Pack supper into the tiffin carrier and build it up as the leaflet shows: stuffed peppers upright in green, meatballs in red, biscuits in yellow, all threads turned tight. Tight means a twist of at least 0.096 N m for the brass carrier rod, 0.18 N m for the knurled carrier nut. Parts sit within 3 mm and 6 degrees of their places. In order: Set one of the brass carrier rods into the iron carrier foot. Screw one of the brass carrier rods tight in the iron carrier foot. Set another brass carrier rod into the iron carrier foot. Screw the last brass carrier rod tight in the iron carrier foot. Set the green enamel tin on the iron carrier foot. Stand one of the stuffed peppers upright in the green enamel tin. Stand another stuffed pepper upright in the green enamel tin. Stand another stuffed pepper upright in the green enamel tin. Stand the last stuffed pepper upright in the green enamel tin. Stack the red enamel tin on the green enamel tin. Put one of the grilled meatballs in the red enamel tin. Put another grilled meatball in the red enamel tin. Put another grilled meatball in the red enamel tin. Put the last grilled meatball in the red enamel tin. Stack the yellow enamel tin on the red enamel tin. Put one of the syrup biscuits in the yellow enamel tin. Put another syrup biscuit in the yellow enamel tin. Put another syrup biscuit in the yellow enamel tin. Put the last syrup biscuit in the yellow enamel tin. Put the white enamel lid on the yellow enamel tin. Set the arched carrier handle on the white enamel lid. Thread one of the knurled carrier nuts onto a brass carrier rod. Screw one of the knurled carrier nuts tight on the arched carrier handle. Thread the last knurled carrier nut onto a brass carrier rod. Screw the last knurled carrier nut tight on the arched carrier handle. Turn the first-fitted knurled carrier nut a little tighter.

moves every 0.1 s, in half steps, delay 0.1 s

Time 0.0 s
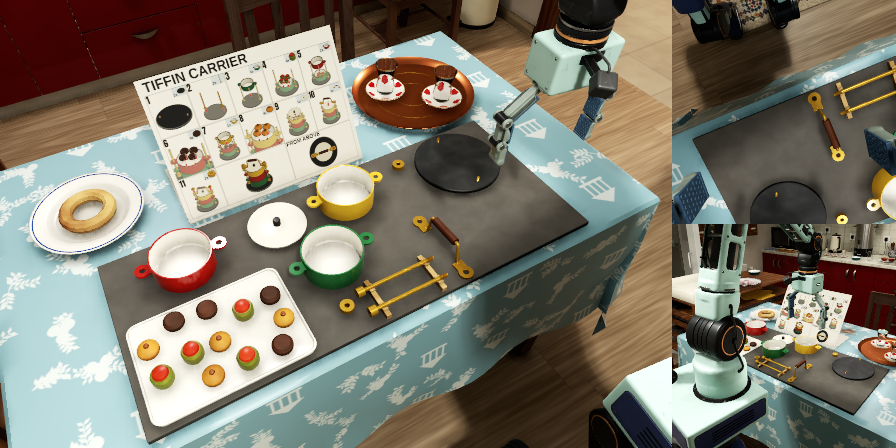C549 R576630398500600500407500464138e614517331

hold
B504503503
B514510510
B526518519
B534525525
B537527527
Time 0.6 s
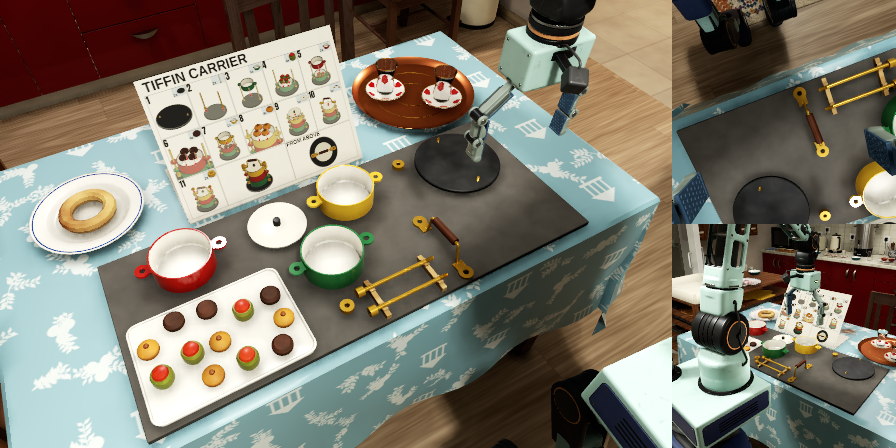C549 R567630400500600500408500461138e607517335

B534525525
B526518520
B514510511
hold
hold
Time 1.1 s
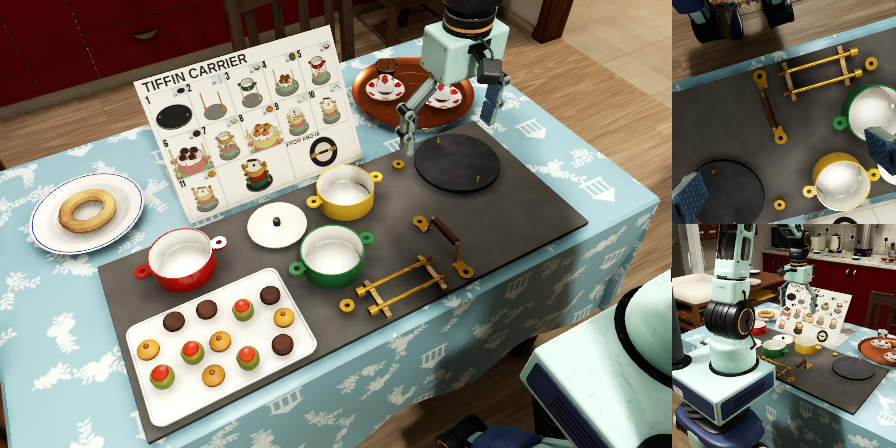C549 R542631405501600499411500454138e588517343

hold
hold
hold
R500496500
R500478500
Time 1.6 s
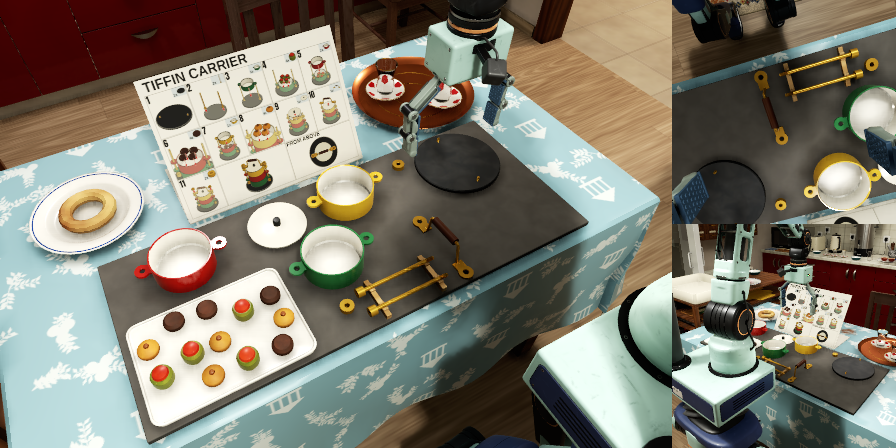C549 R544630405500600500411500454138e589517343

R500456500
R499446496496506501500
R498450489489514502460
R495476483479530504460
R492506474470544509460
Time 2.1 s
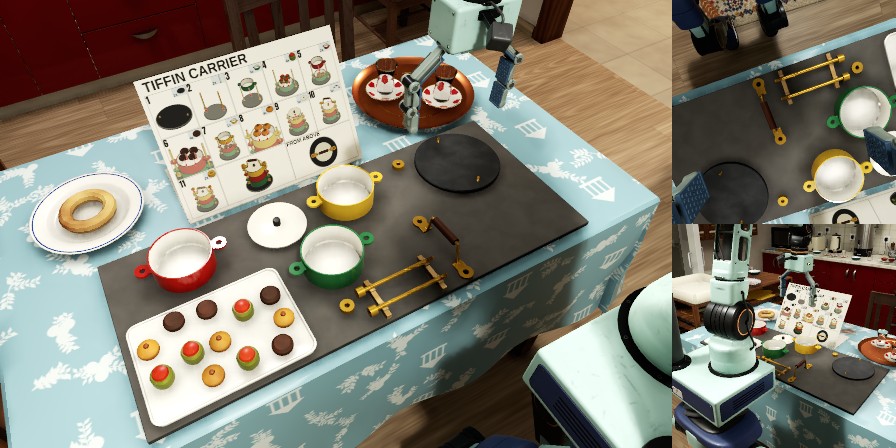C549 R543619403498600494408496461134e592516340

R492538466461556512460
R491560460455566514460
R489568459453570514460
R487568459453570514460
R487574457451570514460
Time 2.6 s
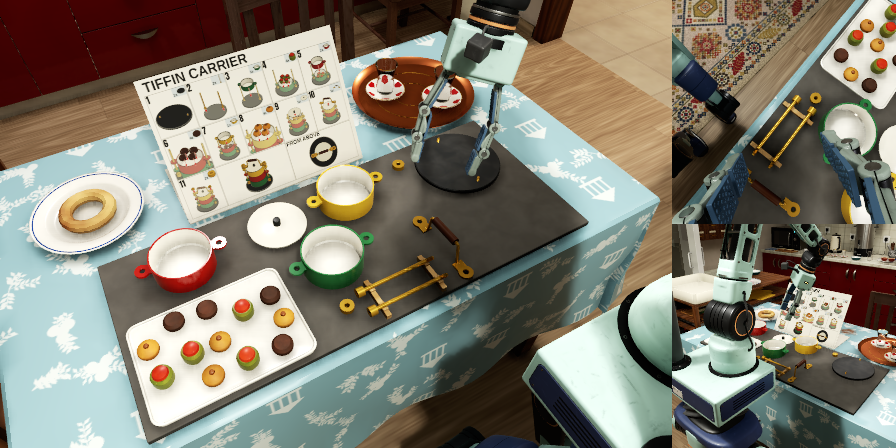C549 R540632393473589464405481524066e588519350

R489580459453570514468
R490594462455568514500
R492604466459562513500
R493612472468550511500
R496612479477536506500
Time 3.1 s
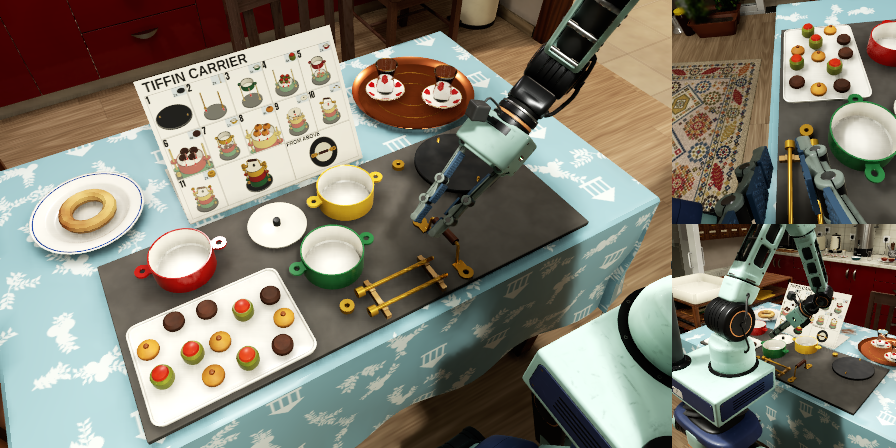C549 R536657383437566459441494580026e586529371

R498612486487522504500
R501606494496510501500
R500584498498504500500
R500558498e488552534
R500528498
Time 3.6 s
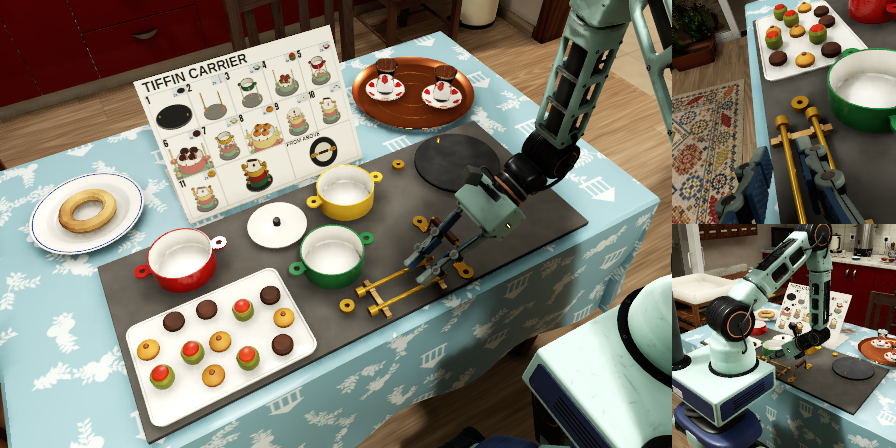C549 R536684380429559462453501588026e585553396

R500508500
hold
hold
R489510492
R476520486
